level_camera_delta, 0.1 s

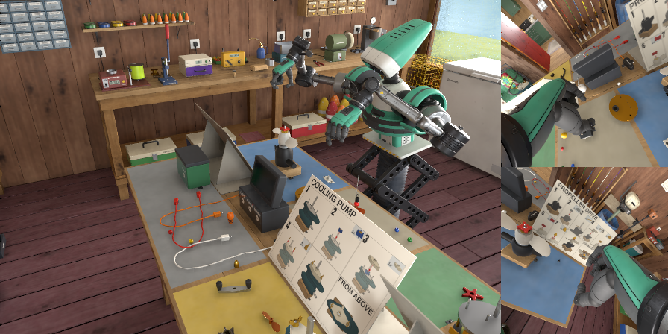R 141 514 1768, 1 100 0, -91 0 -41, 25, tips 16 19 107, 17 75 108, 6 44 74, -10 40 66, -21 39 59. L 301 565 1282, -6 100 6, 86 2 51, 26, tips 15 -19 124, 15 -75 125, 6 -44 74, -10 -41 66, -21 -39 60. Base. Camera 1657, -1 46 89, 100 1 0

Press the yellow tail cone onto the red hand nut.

R500500500500500500500t500500500i500501500m500500500r500500500l500500500 L528498448501487501499t500500500i501500500m499500500r500500500l500500501 B500500500
